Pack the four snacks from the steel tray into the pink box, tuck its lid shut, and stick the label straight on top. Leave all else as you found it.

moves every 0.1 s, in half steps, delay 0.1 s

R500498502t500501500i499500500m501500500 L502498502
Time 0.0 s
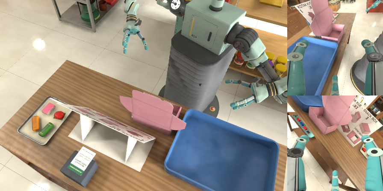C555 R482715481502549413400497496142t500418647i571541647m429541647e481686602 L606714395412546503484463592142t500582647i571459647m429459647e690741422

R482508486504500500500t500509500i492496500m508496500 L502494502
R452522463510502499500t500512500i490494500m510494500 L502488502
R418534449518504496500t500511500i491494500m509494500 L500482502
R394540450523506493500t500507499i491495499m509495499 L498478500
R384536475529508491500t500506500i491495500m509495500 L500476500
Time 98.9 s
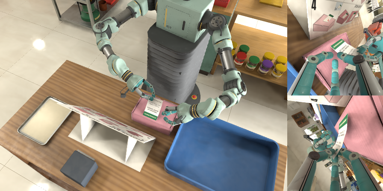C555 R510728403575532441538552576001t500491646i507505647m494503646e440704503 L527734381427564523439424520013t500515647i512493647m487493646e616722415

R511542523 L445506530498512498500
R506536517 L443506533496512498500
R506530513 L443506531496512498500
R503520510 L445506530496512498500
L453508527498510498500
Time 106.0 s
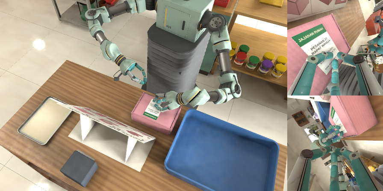C555 R500725428575531441538552576009t500477646i508504647m494500645e426699526 L518742405432567530441425530014t500515647i512492646m487492647e614732419

Li500502500m499500500
Lm504505498
Lm505506498
Lm504505498
hold
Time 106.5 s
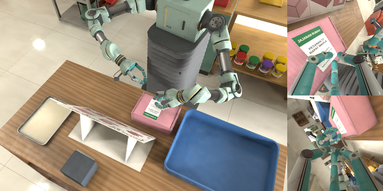C555 R500725428575531441538552576009t500477646i508504647m494500645e426699526 L518738406432567530440426530017t500515647i512492647m484489648e614729418

R493490507t500498501i513508500m485512502 L513490494t500508500i507497500m494497499
R478480515t500490501i521512500m479515502 L538476484t500516500i515492500m487492500e520488498
R458466523t500482500i526515500m473518501 L569460468t500522500i521489500m480488500
R445458530 L594448457t500518500i517490500m483490500
R443454531 L611442449
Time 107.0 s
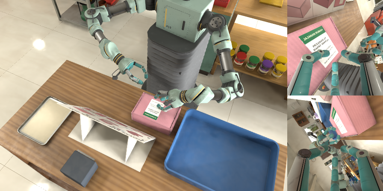C555 R497723429575531441538552576044t500467647i526515647m475514647e425698528 L522735403432567530440426530043t500530647i525486647m475485647e617727418

R447458528 L619438446
R455464525 L620436444
R460468523 L618434444e558438499
R468476518 L611438449
R481484510 L600444457
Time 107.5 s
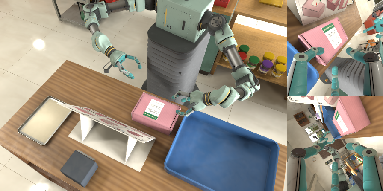C555 R486715434575532441538552576066t500459646i536521647m465521646e422695537 L546723392432567530440426530066t500541647i535480647m464479647e632715417

L584454462
L569462470
L548474480
L527482491
R500498504
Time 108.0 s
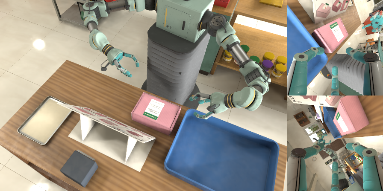C555 R484713435575532441538552576066t500459646i536521647m465521646e421695538 L563714384432567530441425530066t500541647i535479647m464479647e640706418

L502496502
hold
hold
hold
hold
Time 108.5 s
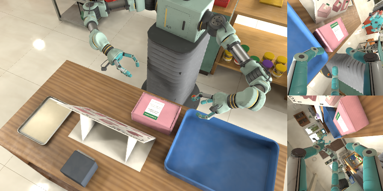C555 R484713435575532441538552576066t500459646i536521647m465521646e421695538 L564714383432567530440426530066t500541647i535479647m464479647e640705418

hold
hold
hold
hold
hold
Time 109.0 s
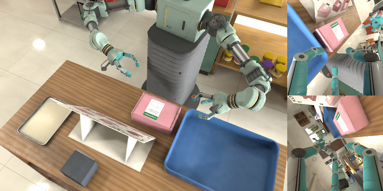C555 R484713435575532441538552576066t500459646i536521647m465521646e421695538 L564714383432567530440426530066t500541647i535479647m464479647e640705418

done
